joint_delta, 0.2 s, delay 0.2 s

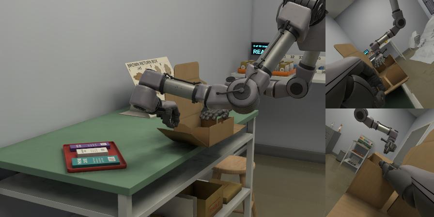R joints 11 8 80 73 -89 -81, 439 -124 861, -4 47 -88, 14 87 46, 30, tips 55 104 74, 30 143 97, 5 154 102, -20 144 98, -44 123 83. L joints 19 31 80 93 -100 -84, 461 292 966, -1 -43 -90, 3 90 -43, 0, tips 17 -48 117, 22 -61 123, 5 -61 121, -11 -40 61, -27 -38 55. Torso joints 568. Base. Camera -279 1768 1379, 46 -87 -21, -88 -47 0

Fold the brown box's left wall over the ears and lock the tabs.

R495500491499503488501t502498500i500500500r500500500l501499503 L561458317406485363531t498525507i501490503m500490504r500500506l500500504 B500500500
